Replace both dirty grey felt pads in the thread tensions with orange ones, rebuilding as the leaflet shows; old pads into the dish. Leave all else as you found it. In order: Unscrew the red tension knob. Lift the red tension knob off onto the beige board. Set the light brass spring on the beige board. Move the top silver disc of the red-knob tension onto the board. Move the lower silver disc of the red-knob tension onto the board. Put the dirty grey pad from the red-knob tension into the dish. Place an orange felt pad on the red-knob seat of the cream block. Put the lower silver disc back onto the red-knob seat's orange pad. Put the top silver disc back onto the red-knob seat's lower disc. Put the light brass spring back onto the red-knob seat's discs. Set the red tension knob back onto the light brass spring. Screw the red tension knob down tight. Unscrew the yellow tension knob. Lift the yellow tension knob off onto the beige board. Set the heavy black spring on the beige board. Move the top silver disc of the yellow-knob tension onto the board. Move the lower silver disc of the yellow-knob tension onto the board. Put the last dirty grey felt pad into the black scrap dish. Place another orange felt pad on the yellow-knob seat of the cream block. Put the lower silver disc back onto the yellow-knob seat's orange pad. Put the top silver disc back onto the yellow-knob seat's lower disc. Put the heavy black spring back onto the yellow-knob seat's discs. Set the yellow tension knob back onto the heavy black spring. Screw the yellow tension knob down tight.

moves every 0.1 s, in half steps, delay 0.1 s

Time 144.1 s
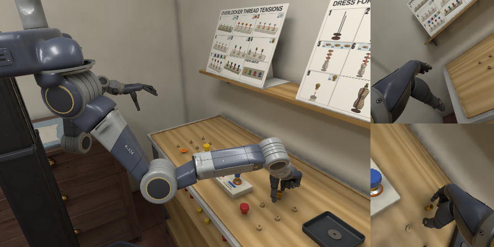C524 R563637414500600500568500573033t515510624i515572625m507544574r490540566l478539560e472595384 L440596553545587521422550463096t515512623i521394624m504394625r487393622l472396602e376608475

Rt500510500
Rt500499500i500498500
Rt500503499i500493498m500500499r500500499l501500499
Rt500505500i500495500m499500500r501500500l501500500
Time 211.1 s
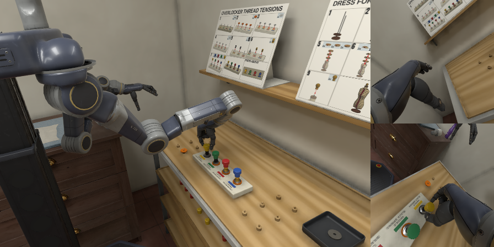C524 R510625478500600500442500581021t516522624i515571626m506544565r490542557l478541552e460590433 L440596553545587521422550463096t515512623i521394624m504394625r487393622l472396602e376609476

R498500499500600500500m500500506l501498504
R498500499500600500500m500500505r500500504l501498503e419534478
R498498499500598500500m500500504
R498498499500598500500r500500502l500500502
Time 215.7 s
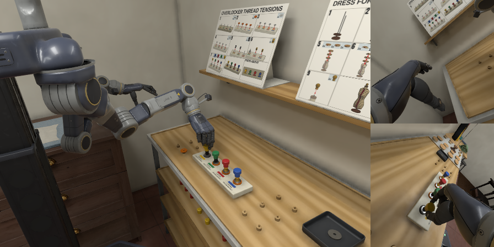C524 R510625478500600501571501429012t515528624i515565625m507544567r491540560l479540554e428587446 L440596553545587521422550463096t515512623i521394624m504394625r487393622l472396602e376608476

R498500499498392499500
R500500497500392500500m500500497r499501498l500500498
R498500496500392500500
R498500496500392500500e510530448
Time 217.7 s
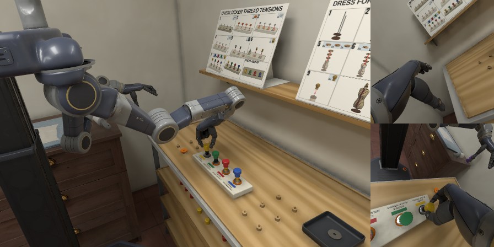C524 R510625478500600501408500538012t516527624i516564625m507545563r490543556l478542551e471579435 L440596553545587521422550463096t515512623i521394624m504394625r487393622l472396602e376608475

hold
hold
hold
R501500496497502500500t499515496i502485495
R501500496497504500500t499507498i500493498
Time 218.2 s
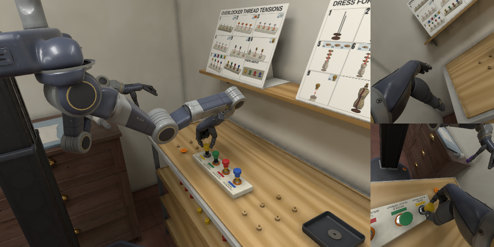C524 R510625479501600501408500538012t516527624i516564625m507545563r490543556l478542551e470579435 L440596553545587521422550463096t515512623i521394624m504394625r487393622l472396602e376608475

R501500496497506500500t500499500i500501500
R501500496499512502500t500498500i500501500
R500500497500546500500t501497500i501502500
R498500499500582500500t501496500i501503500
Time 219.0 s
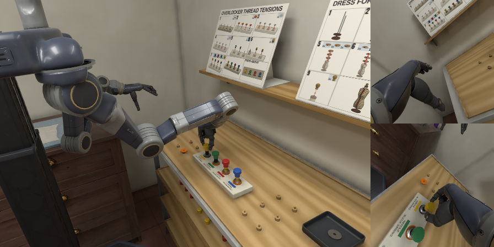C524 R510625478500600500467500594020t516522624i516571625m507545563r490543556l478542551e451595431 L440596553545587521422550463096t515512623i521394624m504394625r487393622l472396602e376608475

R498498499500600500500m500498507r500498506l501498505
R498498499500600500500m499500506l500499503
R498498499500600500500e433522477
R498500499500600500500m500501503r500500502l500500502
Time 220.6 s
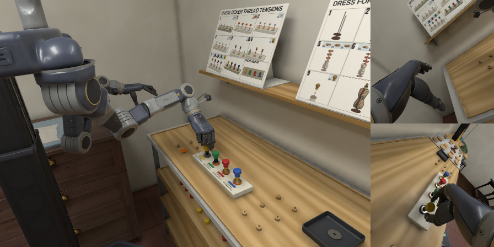C524 R510625478500600500547500412022t515521625i515572625m507544574r490540566l479539559e436579452 L440596553545587521422550463096t515512623i521394624m504394625r487393622l472396602e376608475

R500496497500582500500
R500496497502562501500
R498498496502536501500
R497498497
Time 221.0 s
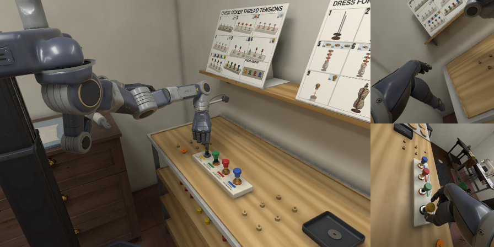C524 R510625478500600500484500401022t515521625i515572625m507544574r490540566l479539559e456564455 L440596553545587521422550463096t515512623i521394624m504394625r487393622l472396602e376608475

hold
hold
R500498497500498500500t500505500i500496500
R500500497500496500500t500506500i500495500
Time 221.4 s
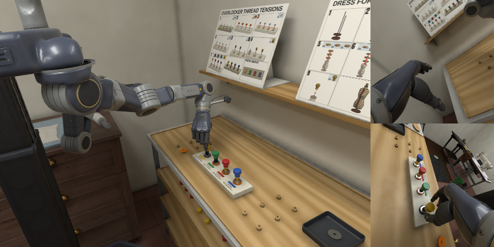C524 R510625478500600500481500402022t515522625i515572625m507544574r490540566l479539559e457563455 L440596553545587521422550463096t515512623i521394624m504394625r487393622l472396602e376608475

R500500497500494500500i500495500
Rt500505500i500495500
R498498496500496500500t500505500i500495500
R498498496500494500500t500503499i500497499
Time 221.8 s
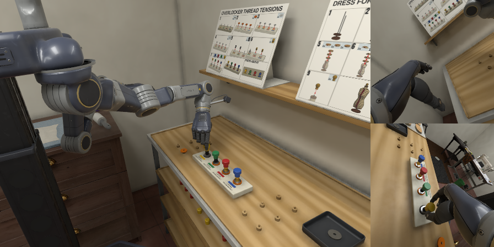C524 R510625478500600500485500401014t515527625i515567626m507544574r490540566l479539559e456564456 L440596553545587521422550463096t515512623i521394624m504394625r487393622l472396602e376608475

Rt500509497i501491497m500500498r500500498l500500499
R498500496501494498500t501516495i502485495m500500497r500500497l500500497
R500498497501484498500t501518495i502484495l501500497e478506505
R498498499500470500500t501518495m500500497r500500497
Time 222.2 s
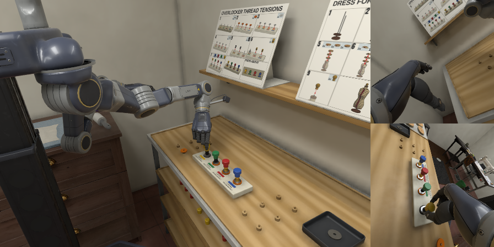C524 R510625478500600500489500401012t516528624i515566625m507544573r490540564l479539558e454565456 L440596553545587521422550463096t515512623i521394624m504394625r487393622l472396602e376608475

R498498499500446500500m500500497r500500497l501501498
R498498496500422500500i503484495m500500497l500500498
R498498496500406500500m500500497r500500497l500500498
R498500496500396500500m500500497r500500497l500500498e416578454
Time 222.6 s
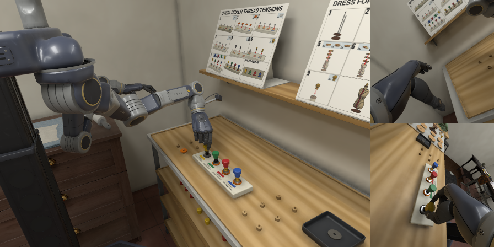C524 R510625478500600500528500404011t516528624i515565625m507544569r491540561l479540555e441574455 L440596553545587521422550463096t515512623i521394624m504394625r487393622l472396602e376608475

R500500497500392500500
R500498497498392499500t500517495m500500497r500501498l500501498
R500500497498392499500
R500500497500392500500
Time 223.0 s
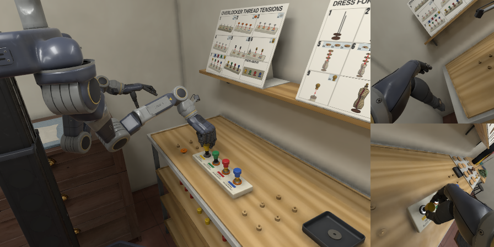C524 R510625478500600500593500464011t516528624i516566625m507544565r491540558l479540553e424594438 L440596553545587521422550463096t515512623i521394624m504394625r487393622l472396602e376608475

R500500497502392501500m500501498r499501499l500501499
R500500497502394501500
R501500496503396500500
R501500496503396500500r500501499l500501499e536508483
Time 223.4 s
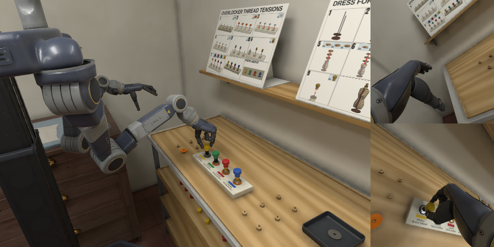C524 R510625478500600499590501544012t516528624i516565625m507545563r490541557l478541551e427602425 L440596553545587521422550463096t515512623i521394624m504394625r487393622l472396602e376608475

R500500497502394501500
R500500497502394501500
R500500497502392501500
R500500497500392503500e585464536
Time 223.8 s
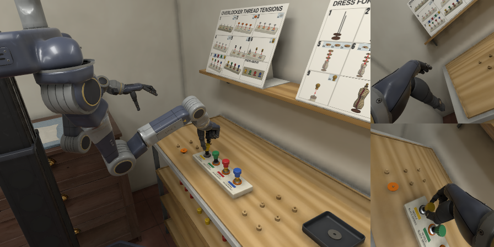C524 R510625478501600499540500592012t516528624i516565625m507545563r490542556l478542551e436601426 L440596553545587521422550463096t515512623i521394624m504394625r487393622l472396602e376608475

R501500498500392503500
R501500498500390503500
R500500497500390503500
R500500497500394503500
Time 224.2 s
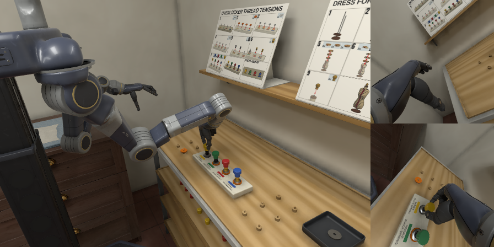C524 R510625478501600499459501591012t516528624i516565625m507545563r490542556l478542551e455592432 L440596553545587521422550463096t515512623i521394624m504394625r487393622l472396602e376608475

R500500497500410503500
R501500496500430503500
R501500496499458502500
hold
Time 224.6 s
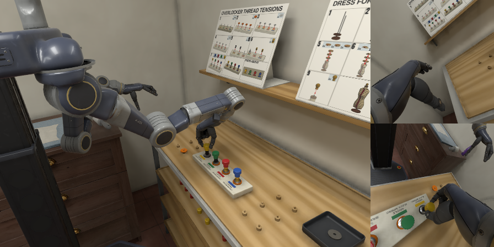C524 R510625478501600500409500541012t516528624i516565625m507545563r490542556l478542551e471580435 L440596553545587521422550463096t515512623i521394624m504394625r487393622l472396602e376608475

hold
R498500499500500500500
hold
hold
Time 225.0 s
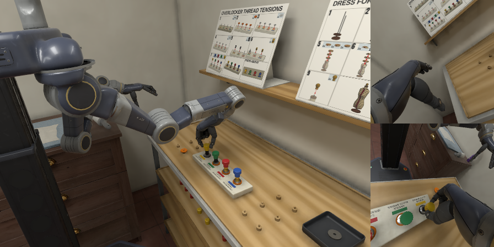C524 R510625478502600500407501538012t517528624i516565625m507545563r490542556l478542551e471580435 L440596553545587521422550463096t515512623i521394624m504394625r487393622l472396602e376608475

hold
R500498497499504502500t499515495i502486496r500501500
R500498497500506503500t499507498i500494498
R500498497500506503500t500499500i500501500r500499500
R500498497499512502500t500498500i500502500r500499500
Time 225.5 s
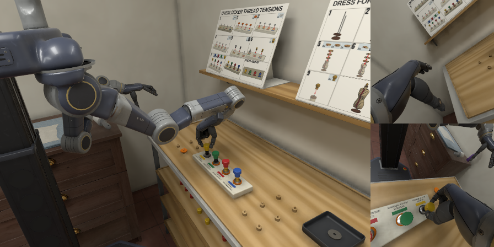C524 R510625478501600500408501540012t516528624i516566625m507545563r490543556l478542551e471580435 L440596553545587521422550463096t515512623i521394624m504394625r487393622l472396602e376608475

R500500497500546500500t500497500i500502500
R498500499500582500500t500496500i500503500
R498498496500598500500t500495500i500505500m500499504r500499502l500499501
R498498496500600500500m500498507r500499506l501498505
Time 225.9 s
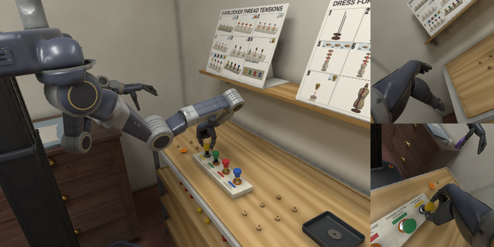C524 R510625478500600500434500575018t516524624i516569625m507545563r490542556l478542551e460590432 L440596553545587521422550463096t515512623i521394624m504394625r487393622l472396602e376608475

R500500497500600500500t499498500i499502500m500498508r500499505l500498504e420546486
R498500499500600500500t499499500m499500506l501498504
R498500499500600500500m499501505r500500502l500499504
R498498499500598500500r500500502e426530473
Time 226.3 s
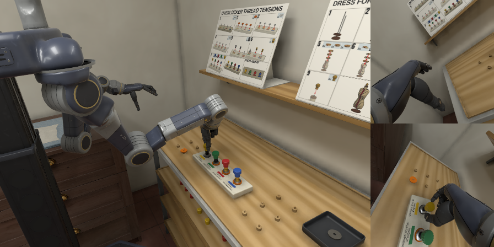C524 R510625478500600500496500600021t515521624i515573625m507543571r490540561l478540555e446597429 L440596553545587521422550463096t515512623i521394624m504394625r487393622l472396602e376608475

R498498499500598500500r500500502
R498498499500600500500r500500502l500500502
R498500499501600498500r500500502e451504495
R499500502500600500500r500500502
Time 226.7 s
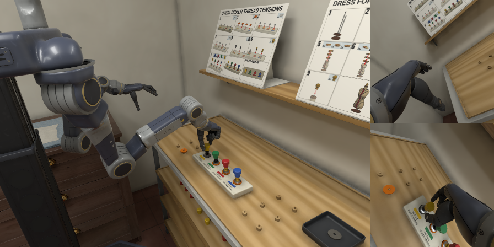C524 R510625478499600500566501575022t515521624i515573625m506543574r490540564l478539559e432603423 L440596553545587521422550463096t515512623i521394624m504394625r487393622l472396602e376608475

R497500500500600500500
R497500500498600499500
R497500500497600500500
R499498502499602502500
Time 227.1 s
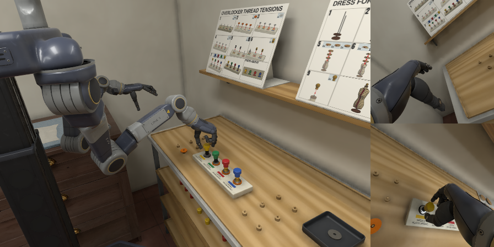C524 R510625478500600501600500508022t515521624i515573625m506544574r490540566l478539560e425600429 L440596553545587521422550463096t515512623i521394624m504394625r487393622l472396602e376608475

R498498499499602502500
R498498499497600500500
R498498499497600500500
R500498497499602502500
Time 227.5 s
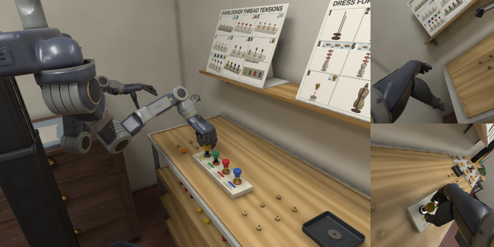C524 R510625478500600501577500436022t515521624i515573625m506544574r490540566l478539560e429588445 L440596553545587521422550463096t515512623i521394624m504394625r487393622l472396602e376608475

R500498497500602500500
R500496497500596500500
R500496497500582500500
R500496497502562501500
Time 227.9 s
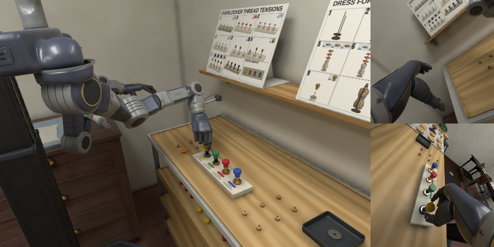C524 R510625478500600499504499400022t515521624i515573625m506544574r490540566l478539560e451567456 L440596553545587521422550463096t515512623i521394624m504394625r487393622l472396602e376608475

R498498499502534501500
hold
hold
R498498496501500498500
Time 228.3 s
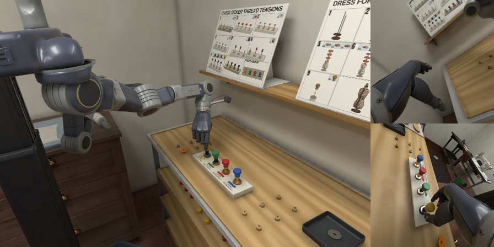C524 R510625478500600499482499402022t515521624i515573625m506544574r490540566l478539560e457563455 L440596553545587521422550463096t515512623i521394624m504394625r487393622l472396602e376608475

hold
hold
R498500499500498500500t500504500i500497500
R498500499500496500500t500505500i500496500
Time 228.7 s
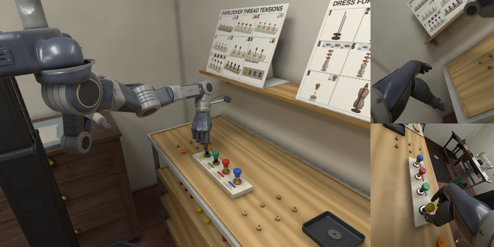C524 R510624478500600500482500402022t515521624i515573625m506544574r490540566l478539560e456564455 L440596553545587521422550463096t515512623i521394624m504394625r487393622l472396602e376608475

R500498497500496500500
R498498496500496500500t500504500i500496500
R498498496500496500500t500504500i500496500
R497500497500494500500t500504500i500496500
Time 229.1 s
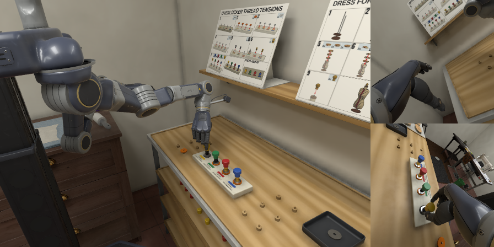C524 R510624478500600500484500401016t515526624i515569625m506544574r490540566l478539560e456564455 L440596553545587521422550463096t515512623i521394624m504394625r487393622l472396602e376608475

R500500497t500499500i500496500
R500498497502494501500t500503499i500498499
R498498496502484501500t500509498i501492498m500500499r500500499l501500499e478508505
R498500496500470500500t501516496i502486496m500500497r500500497l501500497
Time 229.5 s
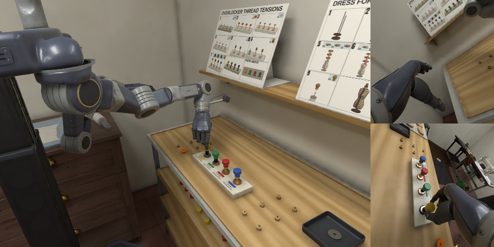C524 R510624478500600500490500400014t515527624i515567625m506544574r490540566l478539560e453566456 L440596553545587521422550463096t515512623i521394624m504394625r487393622l472396602e376608475

R498500499498446499500t501518495i502485496
R500500497501424498500i502485496m500500497r500500497
R498500496501406498500m500500497r500500497l501501497
R498500496500396500500m500500497e418580451
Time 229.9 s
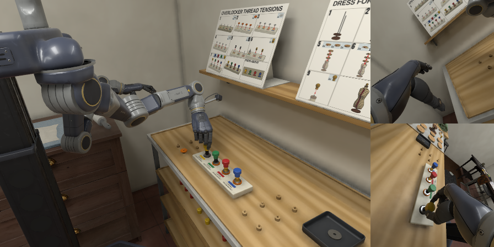C524 R510625478500600500528501404011t516529624i515566625m506544571r491540563l479539557e442574454 L440596553545587521422550463096t515512623i521394624m504394625r487393622l472396602e376608475

R500500497500392500500m500500497r500500497
R500500497498392499500t500517495m500500497r499500497l500500498
R500500497498392499500
R500500497500392500500m500500497r500501498l500500498
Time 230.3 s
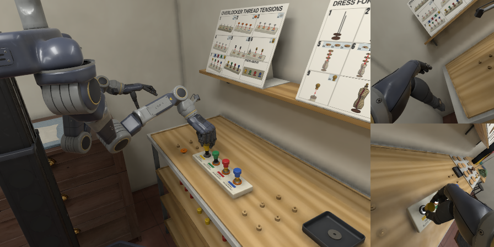C524 R510624478500600500593500464011t516529624i515566625m506544566r490540559l479540554e426595437 L440596553545587521422550463096t515512623i521394624m504394625r487393622l472396602e376608476

R500500497502392501500
R501500496502392501500e510530448
R501500496503394500500t499517495m500501498r499501499l500501499
R500502497503396500500
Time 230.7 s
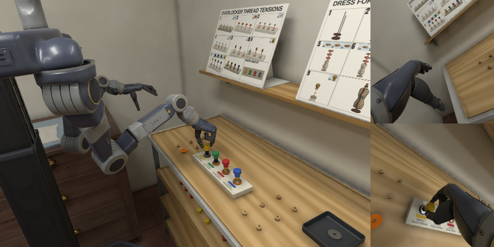C524 R510624478500600499594501535011t516529624i515566625m506544564r491541557l479540552e426601427 L440596553545587521422550463096t515512623i521394624m504394625r487393622l472396602e376608476

R500502497502396501500
R501502496502394501500r500501499l500501499e560484522
R501502498502392501500
R501502498500390503500
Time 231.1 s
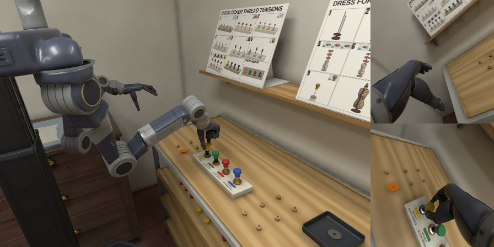C524 R510624478501600499530500595012t516529624i515566625m506545563r490542556l478541551e440599428 L440596553545587521422550463096t515512623i521394624m504394625r487393622l472396602e376608475

R501500498500390503500
R501500498500392503500
R501500498500392503500e588442520
R501500498500394503500
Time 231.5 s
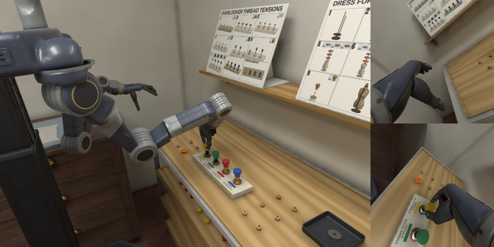C524 R510624478501600499450501586012t516529624i515566625m506545563r490542556l478542551e460589433 L440596553545587521422550463096t515512623i521394624m504394625r487393622l472396602e376608475

R500500497500408503500
R500500497500430503500
R500500497499460502500
R500500497500486500500
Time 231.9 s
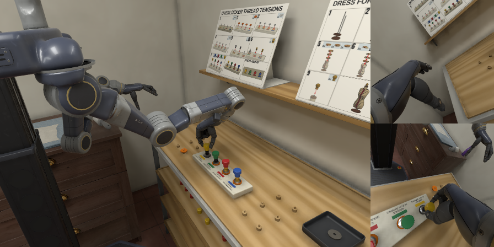C524 R510624478500600500410500544012t516529624i515566625m506545563r490542556l478542551e470581434 L440596553545587521422550463096t515512623i521394624m504394625r487393622l472396602e376608475

hold
hold
R500500497499504502500t498513496i502487496r500501500
Rt499505499i501495499
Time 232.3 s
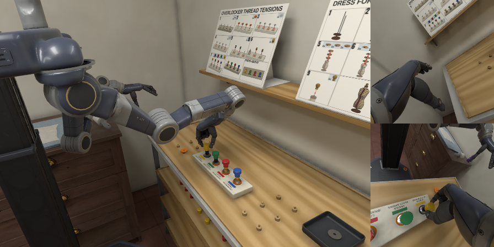C524 R510624478501600500408501538012t516529624i515566625m506545563r490542556l478542551e471580435 L440596553545587521422550463096t515512623i521394624m504394625r487393622l472396602e376608475

R498500499499506502500t500499500i500501500r500499500
R498500499499512502500t500498500i500502500r500499500
R498500499500546500500t500497500i500503500
R498500499502582501500t500496500i500504500
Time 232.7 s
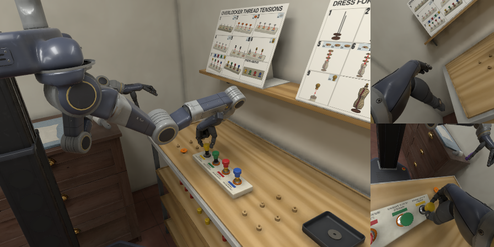C524 R510624478501600500410501543014t516527624i515568625m506545563r490542556l478542551e470580434 L440596553545587521422550463096t515512623i521394624m504394625r487393622l472396602e376608475

R498498496502598501500t500494500i500504500m500499505r500498502l500499501e428556491
R498498496500600500500t500496500m500498507r500499506l500498505
R500500497500600500500m500499509r500499505l500499504
R500498497500600500500t499499500m500500506r500500504l500500505
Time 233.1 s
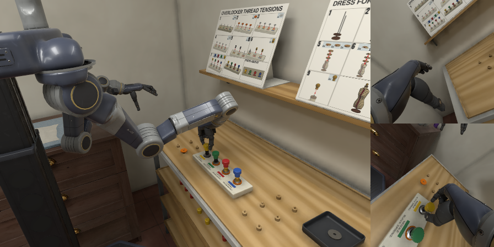C524 R510625478500600500467500594021t516521624i515572625m506543568r490540560l478540554e451595431 L440596553545587521422550463096t515512623i521394624m504394625r487393622l472396602e376608475

R500498497500600500500m500501504r500500502l501499504e419534478
R498498499500600500500m500500502r500500502l501499504
R498500499500600500500m500500502r500500502
R498500499500600500500r500500502
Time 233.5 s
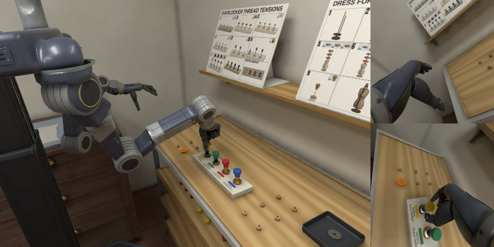C524 R510624478500600500542500591022t515521624i515573625m506543573r490540563l479539558e434602425 L440596553545587521422550463096t515512623i521394624m504394625r487393622l472396602e376608475

R500498500500600500500r500500502l500500501e452504498
R499498502500600500500r500500502
R497500500498600499500
R497500500498600499500
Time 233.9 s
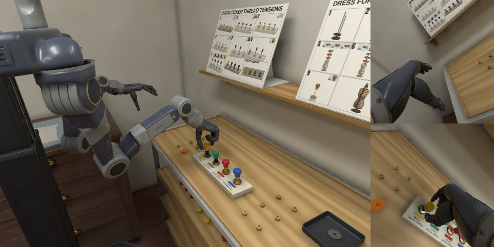C524 R510624478499600501590500545022t515521624i515573625m506543574r490540565l479539560e427602425 L440596553545587521422550463096t515512623i521394624m504394625r487393622l472396602e376608475

R499500502500600500500
R499500502499600502500
R497498500499602502500
R498498499497602500500
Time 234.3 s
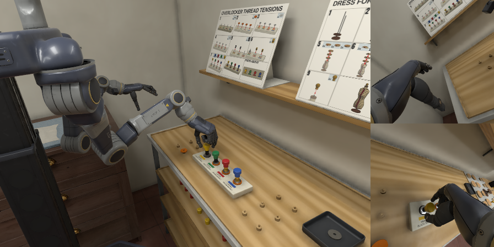C524 R510625478500600501592500461022t515521624i515573625m506543574r490540566l479539560e427591441 L440596553545587521422550463096t515512623i521394624m504394625r487393622l472396602e376608475

R498498499497600500500e552424574
R500496497499600502500
R500496497502600501500
R500498497500598500500
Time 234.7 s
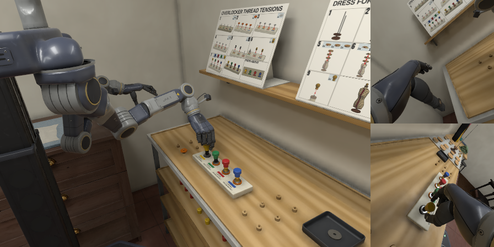C524 R510625478500600500538500408022t515521624i515573625m506543574r490540566l479539560e441575454 L440596553545587521422550463096t515512623i521394624m504394625r487393622l472396602e376608475

R500496497500582500500
R500496497500562500500
R497498497502536501500
hold
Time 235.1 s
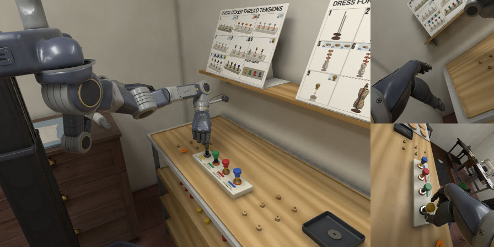C524 R510624478500600499487500401022t515521624i515573625m506543574r490540566l479539560e455564456 L440596553545587521422550463096t515512623i521394624m504394625r487393622l472396602e376608475

hold
hold
R500498497500498500500t500504500i500497500
R500498497500496500500t500505500i500496500
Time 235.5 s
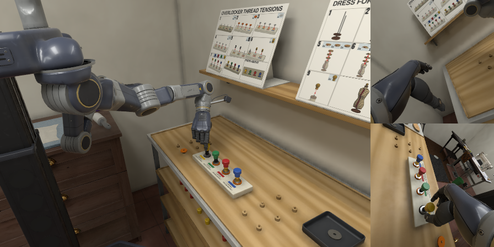C524 R510624478500600500481500402022t515521624i515573625m506543574r490540566l479539560e456563456 L440596553545587521422550463096t515512623i521394624m504394625r487393622l472396602e376608475

R500500497500494500500t500505500i500496500
Rt500504500i500496500
R497498497500496500500t500504500i500496500
R497498497500494500500t500504500i500496500
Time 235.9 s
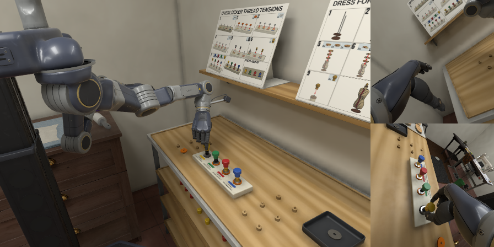C524 R510624478500600500485500401015t515526624i515568625m506543574r490540566l479539560e455564456 L440596553545587521422550463096t515512623i521394624m504394625r487393622l472396602e376608475

Rt500499500i500498500
R500500497500494500500t500506499i501494499m500500499r500500499l500500499
R500498497500484500500t501513497i502488497m500500497r500500497l501500497
R498498496501470498500t501518495i502483495
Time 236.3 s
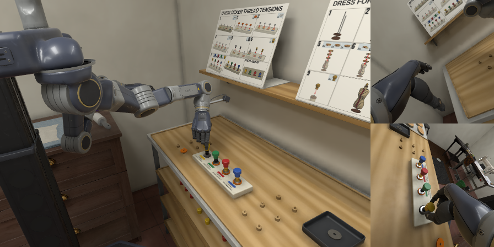C524 R510624478500600500490500400013t515527625i515567626m506543574r490540565l478539559e453566456 L440596553545587521422550463096t515512623i521394624m504394625r487393622l472396602e376608475

R498500496501446498500i502484495m500500497r500500497e436542500
R500500497500424500500t501518495i502483495m500500497r500500497l501500497
R498500496500406500500m500500497
R498500496500396500500m500500497r500500497
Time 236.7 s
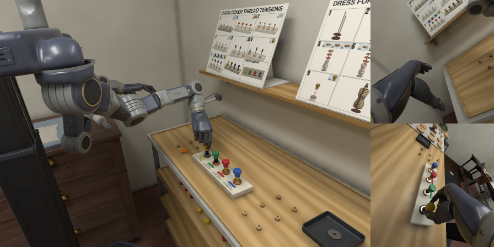C524 R510624478500600500528500404011t516529624i515566625m506543570r490540562l479539556e441574455 L440596553545587521422550463096t515512623i521394624m504394625r487393622l472396602e376608475

R500500497498392499500m500500497r500500497l500500498e432576438
R500500497500392500500
R500500497500392500500t500518494m500500497r499501498l500501498
R500500497500392500500
